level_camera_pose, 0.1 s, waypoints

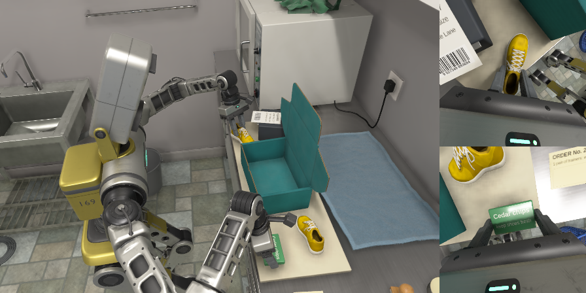R 95 779 455, 31 95 3, 8 0 -100, 85. L 35 769 960, 20 95 -23, -75 0 -66, 29. Base. Camera 1746, -4 66 75, 100 6 0
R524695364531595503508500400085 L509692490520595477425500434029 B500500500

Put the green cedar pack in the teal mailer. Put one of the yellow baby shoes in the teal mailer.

R526688366531595503507500400084 L509690489521595478428500431022
